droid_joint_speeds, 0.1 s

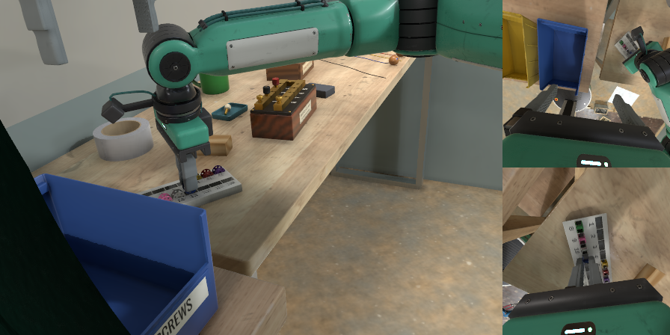R joints 86 47 -87 91 79 -89 -11, 667 -304 39, 12 -9 -99, 81 -56 15, 11. L joints 120 -1 -95 67 120 -97 68, 572 -113 315, 0 0 -100, 0 -100 0, 110. Torso joints 558. Camera 240 201 389, 46 -76 -46, -88 -47 -10

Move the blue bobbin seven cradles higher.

[-0.01, 0.02, 0.00, 0.06, 0.00, 0.00, 0.04, 0.93, 0.00, 0.00, 0.00, 0.00, 0.00, 0.00, 0.00, 0.00, 0.000]
